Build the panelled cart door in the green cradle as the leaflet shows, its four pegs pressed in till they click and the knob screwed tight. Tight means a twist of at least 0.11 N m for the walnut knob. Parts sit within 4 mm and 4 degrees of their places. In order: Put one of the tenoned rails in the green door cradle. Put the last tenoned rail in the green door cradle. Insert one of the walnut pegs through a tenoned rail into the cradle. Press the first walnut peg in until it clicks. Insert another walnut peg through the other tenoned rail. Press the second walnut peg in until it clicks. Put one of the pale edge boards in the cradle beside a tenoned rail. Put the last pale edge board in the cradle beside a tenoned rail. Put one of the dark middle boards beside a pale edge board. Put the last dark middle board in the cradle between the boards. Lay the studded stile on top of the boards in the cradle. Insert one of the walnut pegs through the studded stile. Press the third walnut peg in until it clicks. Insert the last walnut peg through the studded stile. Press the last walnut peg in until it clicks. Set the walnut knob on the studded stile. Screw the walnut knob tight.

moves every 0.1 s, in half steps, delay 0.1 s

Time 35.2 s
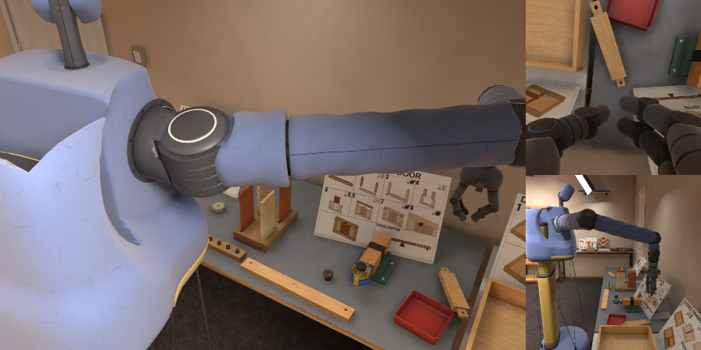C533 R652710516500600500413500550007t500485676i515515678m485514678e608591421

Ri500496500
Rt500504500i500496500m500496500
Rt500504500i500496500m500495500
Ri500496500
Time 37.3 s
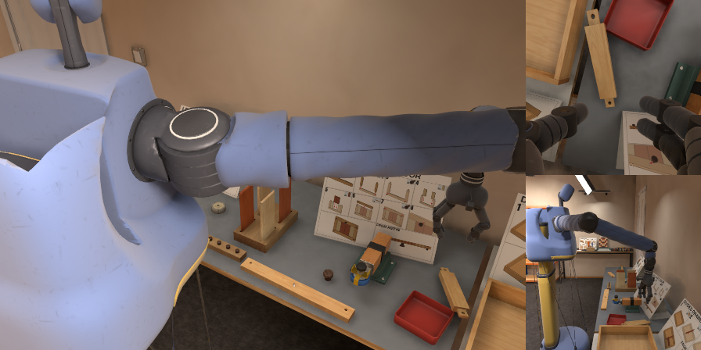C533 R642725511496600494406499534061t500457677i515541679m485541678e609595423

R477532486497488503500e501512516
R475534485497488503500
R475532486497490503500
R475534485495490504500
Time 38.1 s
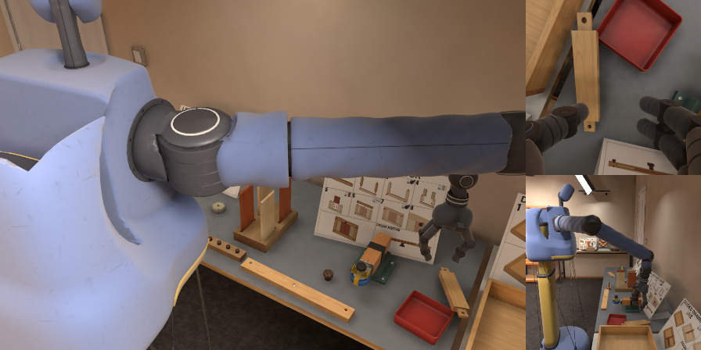C533 R633741505493599487402496518060t500458677i515541678m485541678e609599428

R488512493498496501500e500524506
Re500506508
hold
hold
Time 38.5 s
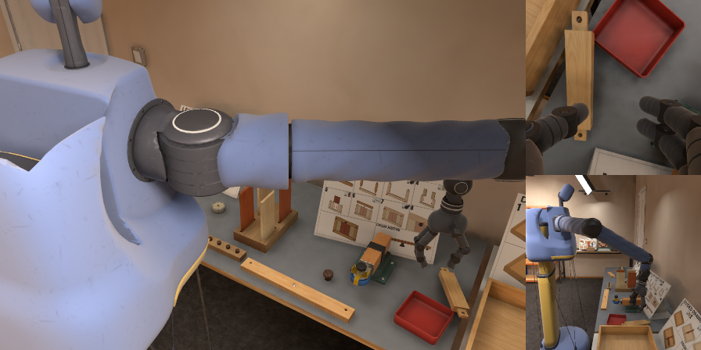C533 R631745504493599485401495514060t500458677i515541678m485541678e609603428

R498496499
R508502498501500502500t500502500i500499500m500499500
R529514493499500504500t500505499i500497500m500497500
R547526490499500504500t500501500i500499500m500499500
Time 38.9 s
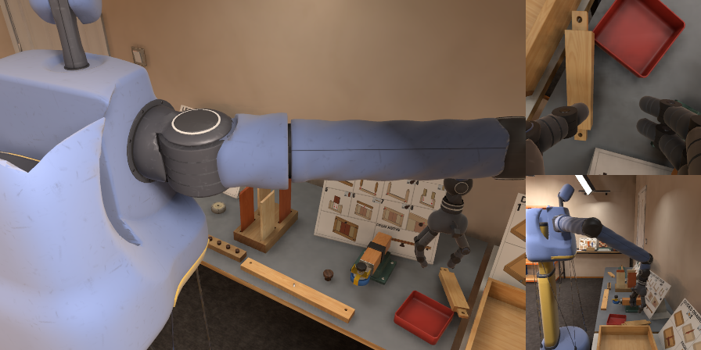C533 R631745504492599485401494514060t500459677i515541678m485541678e609603429

R555530490499500504500t500499500
R552530491501500504500
R540534488501500504500
R524538489e495538526
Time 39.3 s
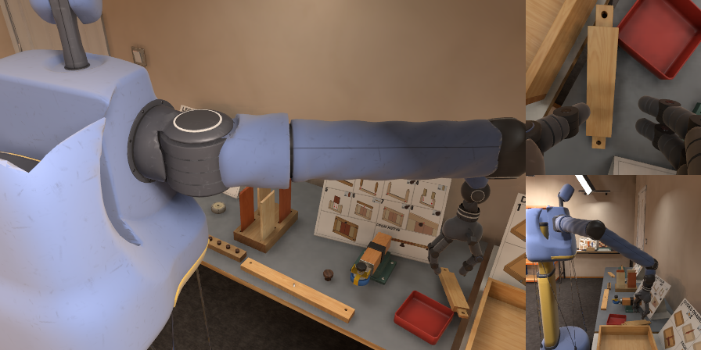C533 R642752502488598485402490514057t500460676i515540678m485539678e608607435

R506540492e497546520
R495540489499500498500
R493540490
R492532494
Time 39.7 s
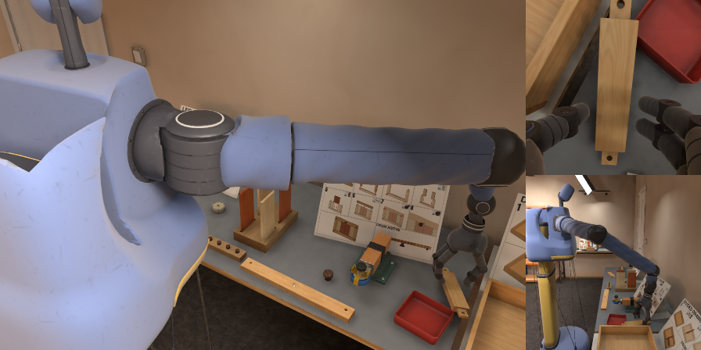C533 R646761500487598484402489514058t500459676i515540678m485539678e608614438

R493516498
hold
hold
hold
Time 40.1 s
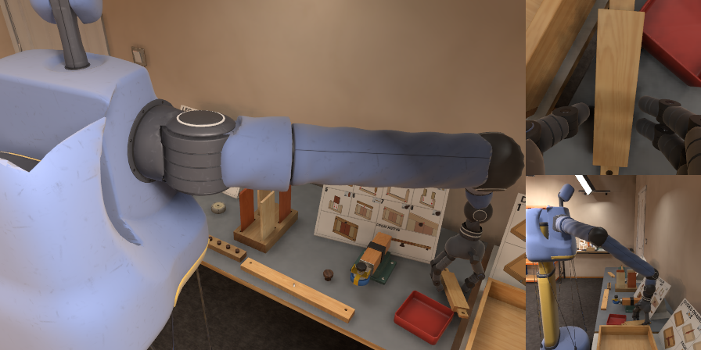C533 R645766499487598484402489514058t500459676i515540678m485539678e608616438

hold
hold
R497496497
hold
hold
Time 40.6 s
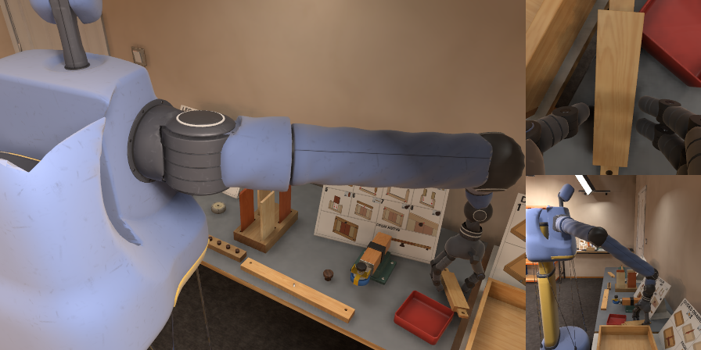C533 R645766499487598484402489514058t500459676i515540678m485539678e608616438

hold
R496496499t500505500i500495500m500495500
hold
Rt500505500m500495500
Rt500505500i500495500m500495500
Rt500505500i500495500m500495500
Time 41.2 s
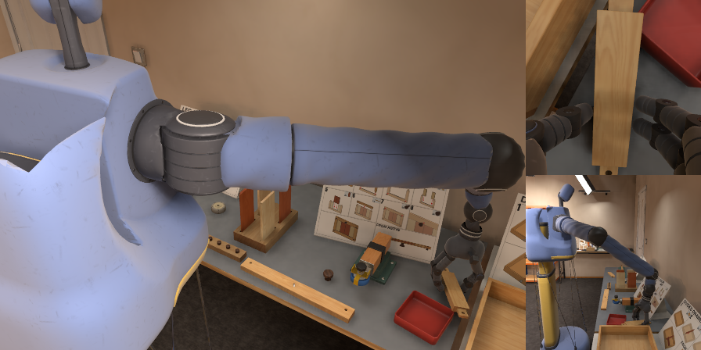C533 R645766499487598484402489514048t500464676i515535678m485535678e608616438

Rt500505500m500495500
Rt500505500i500496500m500495500
Rt500506498i500496499m500495499
Rt500515495i500489497m500489497
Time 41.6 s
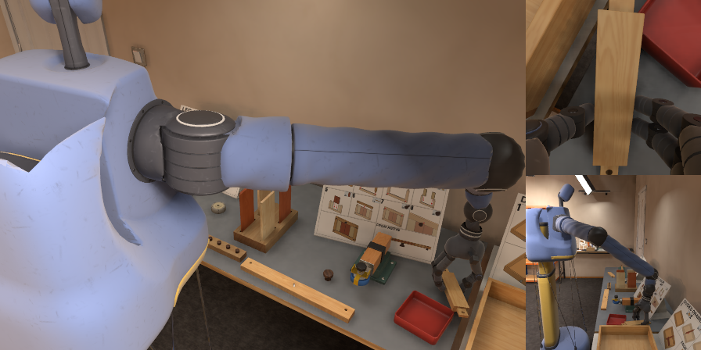C533 R645766499487598484402489514041t500468677i515532678m485531678e608616438

Rt500523492i500483495m500482495
Rt500522492i500482495m500482494
Rt500522492i500481495m500481494
Rt500522492
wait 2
R498468499
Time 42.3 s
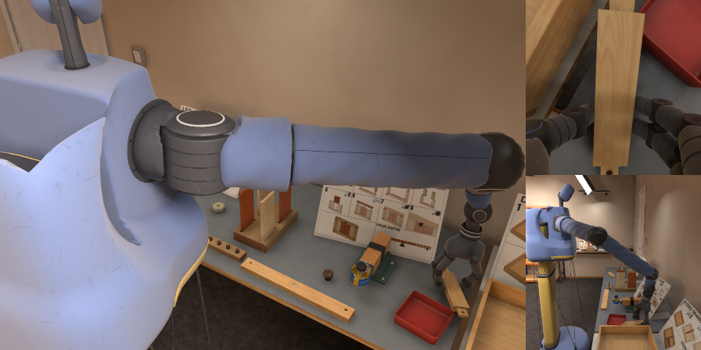C533 R645766499487598484402489514038t500470676i515530678m485530678e608616438

R498438499
R498408499
R498390499e503458476
R498378501e502452479
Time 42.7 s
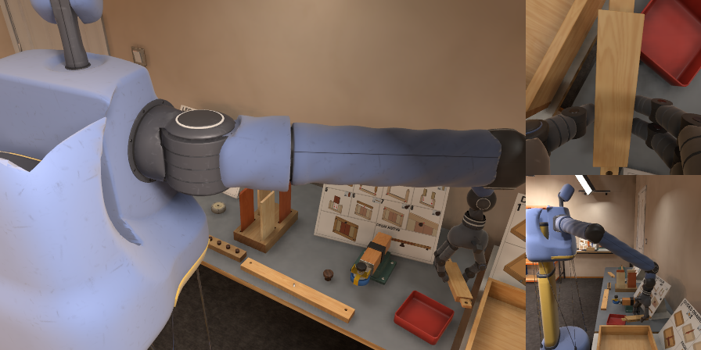C533 R645752499488598485402490514038t500470676i515530678m485530678e608611433

R498374501e503456480
R498376499e501462481
R498384501e499466490
R498426499
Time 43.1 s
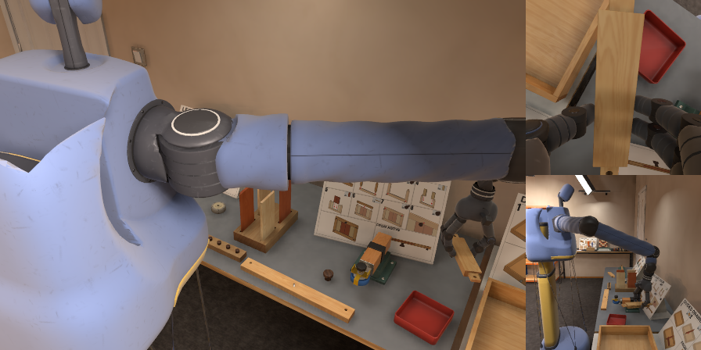C533 R645724499488598486402490514038t500470676i515530678m485530678e609598422

hold
R498496499
hold
hold
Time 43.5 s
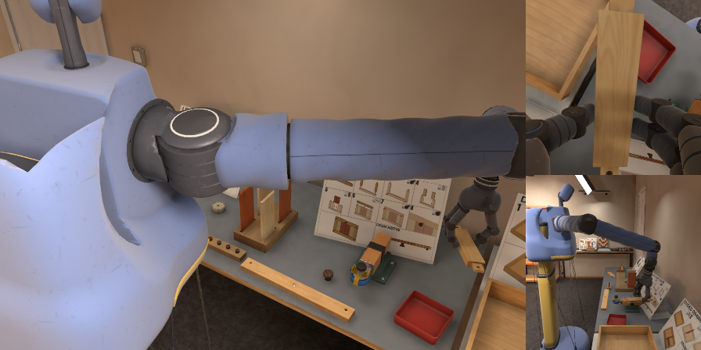C533 R645721499487598485402489514038t500470676i515530678m485530678e609597422

B500503499
B499508497
B498513495
B497518493
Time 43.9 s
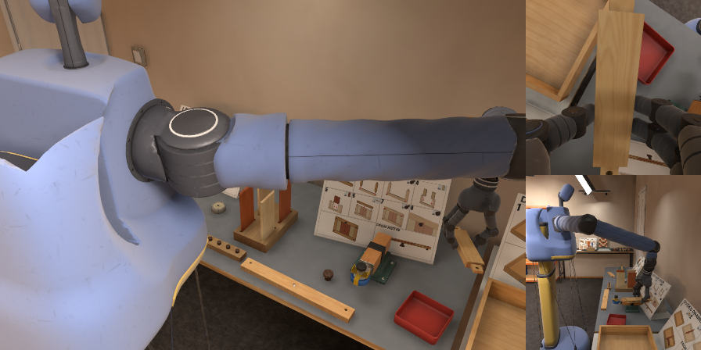C533 R644721498487598485402489515038t500470676i515530678m485530678e607597422

B496524490
B496530488
B495535486
B495539484
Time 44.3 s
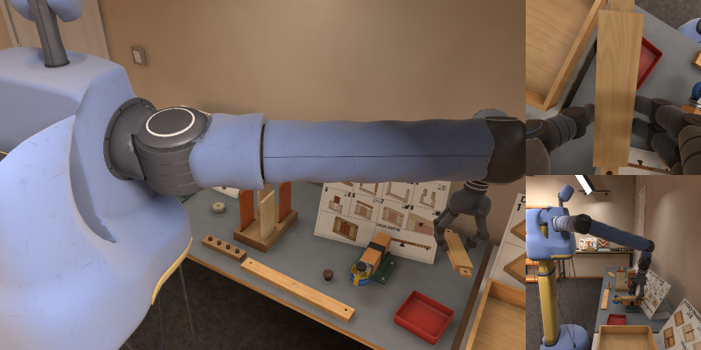C533 R633721493486598485402489518038t500470676i515530678m485530678e593597418

B494544482
B493549480
B493553478
B493556476
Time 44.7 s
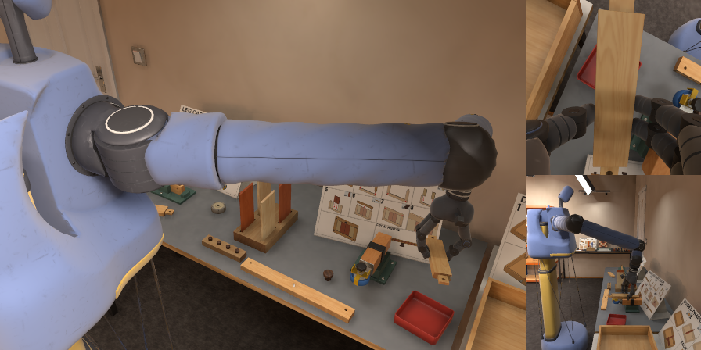C533 R616721486486598486404489524038t500470676i515530678m485530678e573597413

B492560475
B491564474
B491567473
B492569472
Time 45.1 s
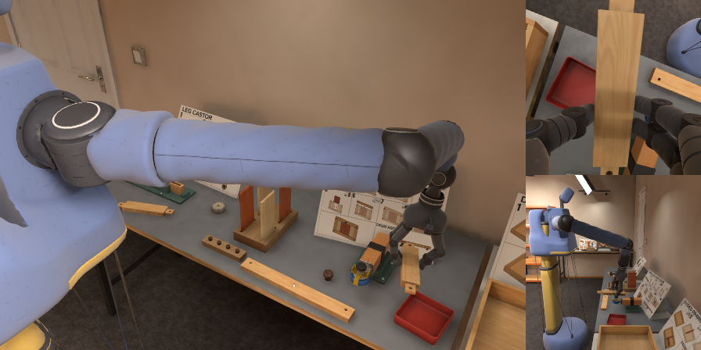C533 R597721479485598487405489531038t500470676i515530678m485530678e552597410

B491571471
B491573470
B491575470
B491575469
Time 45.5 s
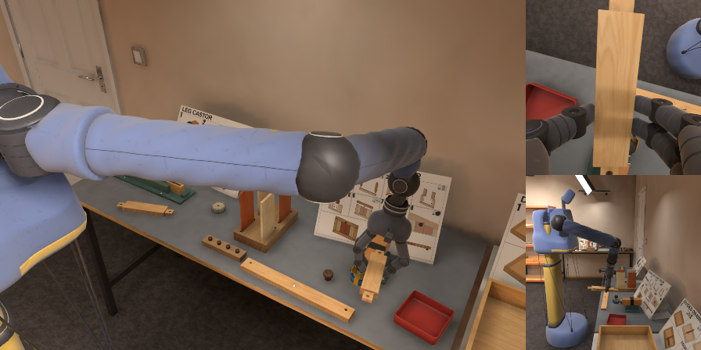C533 R571721472484598488408489539038t500470676i515530678m485530678e521597407

B490575469
B490575469
B491575470
B491574470
